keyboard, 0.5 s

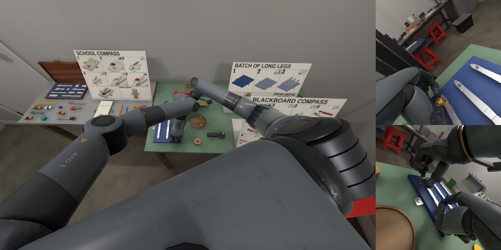R -23 675 434, -13 99 -8, -85 -15 -51, 0, tips 35 77 94, 30 111 121, 6 40 65, -13 37 60. L -66 671 291, 1 100 0, 20 0 98, 9, tips 17 -29 108, 25 -64 109, 6 -44 75, -13 -40 67. Base. Head -24 61. Camera 695, 0 88 48, 100 0 0

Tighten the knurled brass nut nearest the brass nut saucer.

L> a1 f1 s1 e20 x1
